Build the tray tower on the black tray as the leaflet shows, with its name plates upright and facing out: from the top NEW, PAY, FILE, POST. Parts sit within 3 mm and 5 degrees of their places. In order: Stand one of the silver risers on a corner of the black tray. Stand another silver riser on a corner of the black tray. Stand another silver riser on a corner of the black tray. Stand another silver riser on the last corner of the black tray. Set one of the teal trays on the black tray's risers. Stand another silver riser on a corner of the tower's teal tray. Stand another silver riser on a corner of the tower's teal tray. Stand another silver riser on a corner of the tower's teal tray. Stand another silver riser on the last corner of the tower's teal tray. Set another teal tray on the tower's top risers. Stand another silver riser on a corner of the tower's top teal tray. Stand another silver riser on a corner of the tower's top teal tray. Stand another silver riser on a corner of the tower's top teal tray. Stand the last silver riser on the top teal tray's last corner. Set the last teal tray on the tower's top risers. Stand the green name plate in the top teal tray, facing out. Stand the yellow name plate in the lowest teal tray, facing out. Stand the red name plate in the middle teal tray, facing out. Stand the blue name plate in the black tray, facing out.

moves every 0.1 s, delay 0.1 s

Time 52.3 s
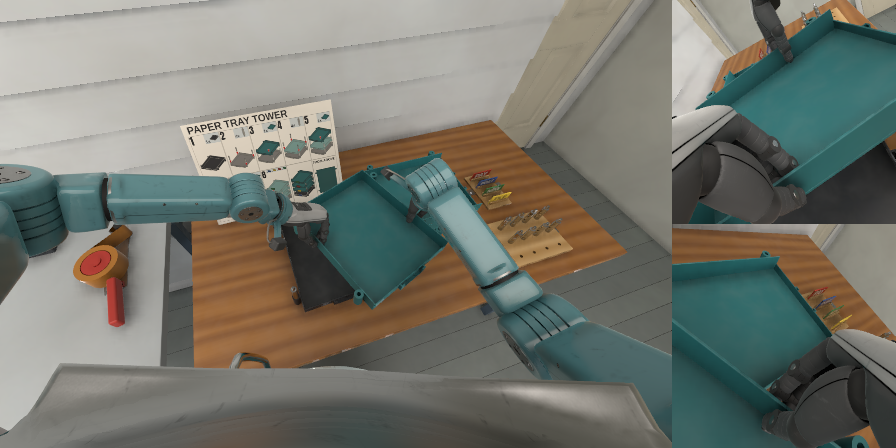C556 R546639351479598498576518562000t515539624i524552625m507552625e571599271 L485639333509598485421498438000t516460624i524447626m506447624e402562299

hold
hold
hold
hold
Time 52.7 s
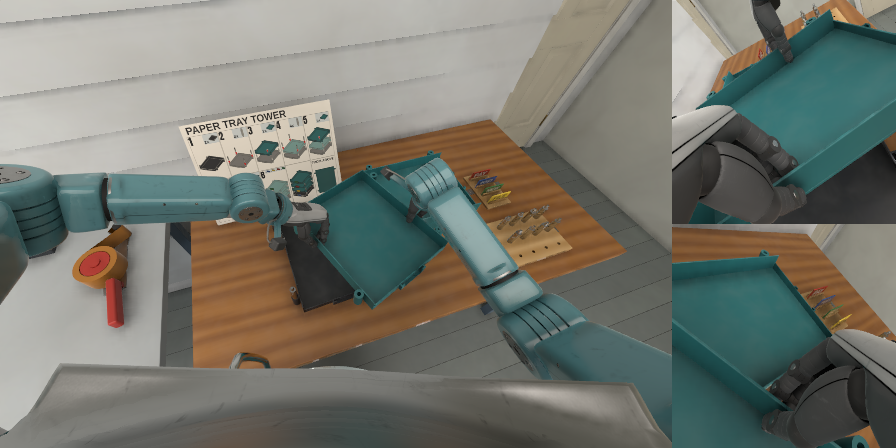C556 R546639351479598498576518562000t515539624i524552625m507552625e570599271 L485639333509598485421498438000t516460624i524447626m506447624e401562299

hold
hold
R494499498500503500500 L493500504500503500500
R487499497500506500500e494499503 L484500509500506500500
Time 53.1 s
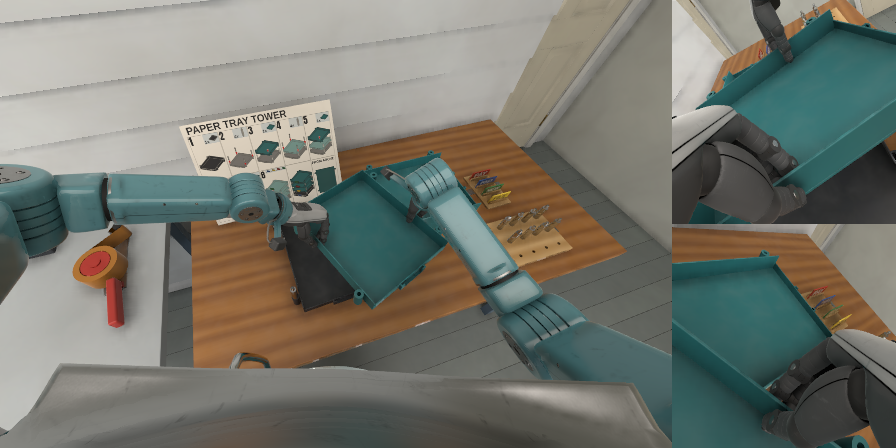C556 R546639351479598498577518562000t515539624i524552625m507552625e570599271 L485639333509598485421498439000t516460624i524447626m506447624e401562299

R480500496500508500500e492498506 L476500515500508500500
R476501495500510500500e485499505 L471500518500510501500
R474501493501512500500 L470500520501512501500
R473500493501512500500 L470500520501512500500
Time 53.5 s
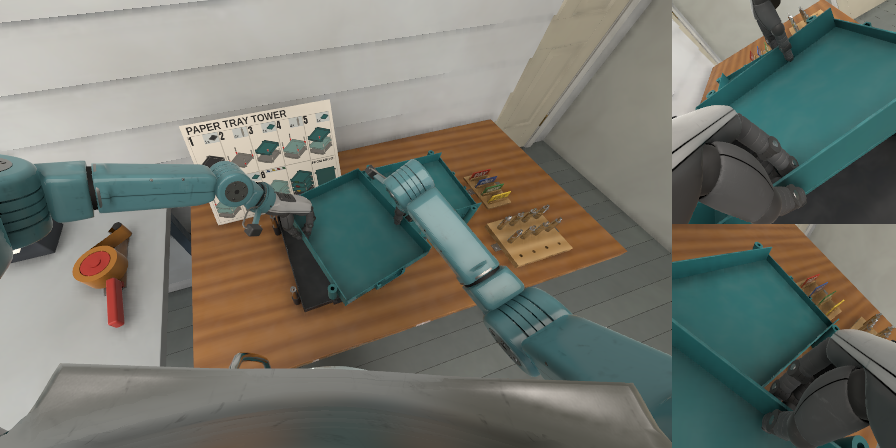C556 R537640349479598502584517551000t515539624i524552625m507552625e565599273 L474639340506599484414497450000t516460624i524448626m506447624e399558299

R473502493500511500500 L471502519501512500500
R474504494500511501500 L473504518501512500500
R480509496500508501500 L480509513500508500500
R488513498500504500500e492497503 L488513507500504500500m500503499
